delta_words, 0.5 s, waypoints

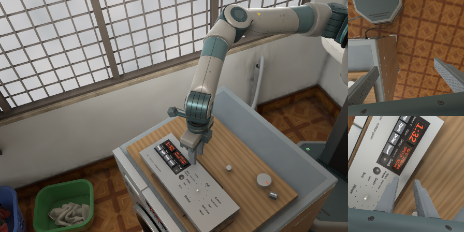R 0 961 633, -6 100 1, 54 3 84, 35. L 524 781 418, 0 100 0, 65 0 -76, 128. Camera 1049, -6 76 65, 100 8 0

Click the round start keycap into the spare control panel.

R right 110 down 9 near 19 tipaway 2 ccw 24 tipleft 2 L near 1 tipaway 0
